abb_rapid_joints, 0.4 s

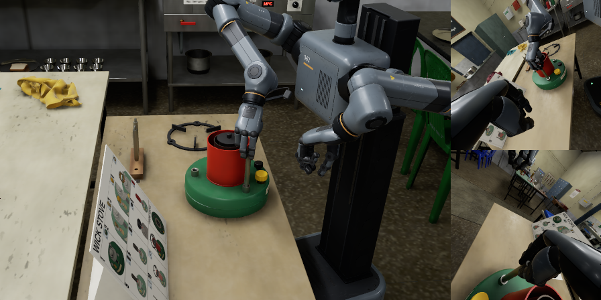R joints 111 39 -97 123 60 -45 76, 428 164 202, 3 2 -100, 64 76 4, 4, tips 16 35 124, 24 54 125, 6 56 124, -14 43 56. L joints 106 128 -92 110 137 -82 -54, 398 451 316, 2 0 -100, -51 86 -1, 10, tips 16 -34 124, 25 -60 125, 6 -59 125, -13 -40 66. Torso joints 576. Camera 1021 1336 976, -35 -79 -51, -92 38 4
T_ROB_R: MoveAbsJ [111.0,39.1,-97.5,123.3,60.3,-44.9,76.3], vmax, fine, tool0;
T_ROB_R: g_MoveTo 3.8;
T_ROB_R: Set_thumb [16.3,34.9,123.5];
T_ROB_R: Set_index [24.1,53.8,124.9];
T_ROB_R: Set_middle [5.6,56.4,124.2];
T_ROB_R: Set_ring [-13.6,42.8,56.1];
T_ROB_L: MoveAbsJ [106.4,127.9,-91.9,109.8,137.1,-81.6,-54.3], vmax, fine, tool0;
T_ROB_L: g_MoveTo 9.7;
T_ROB_L: Set_thumb [16.3,-33.6,123.8];
T_ROB_L: Set_index [24.7,-59.9,124.7];
T_ROB_L: Set_middle [5.6,-59.5,124.8];
T_ROB_L: Set_ring [-13.1,-40.4,66.3];
Set_torso [575.9];

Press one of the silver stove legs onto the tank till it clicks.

T_ROB_R: MoveAbsJ [111.3,39.2,-97.2,123.3,62.4,-45.0,75.2], vmax, fine, tool0;
T_ROB_R: g_MoveTo 0.0;
T_ROB_R: Set_thumb [20.6,64.9,110.6];
T_ROB_R: Set_index [23.2,37.9,118.0];
T_ROB_R: Set_middle [5.6,42.4,117.5];
T_ROB_R: Set_ring [-13.5,42.8,56.0];
T_ROB_L: MoveAbsJ [106.4,127.7,-91.8,109.5,137.2,-81.8,-54.3], vmax, fine, tool0;
T_ROB_L: Set_thumb [16.4,-33.5,123.8];
T_ROB_L: Set_index [24.3,-59.7,124.7];
T_ROB_L: Set_middle [5.6,-59.0,124.4];
T_ROB_L: Set_ring [-13.3,-40.3,66.4];
Set_torso [574.8];
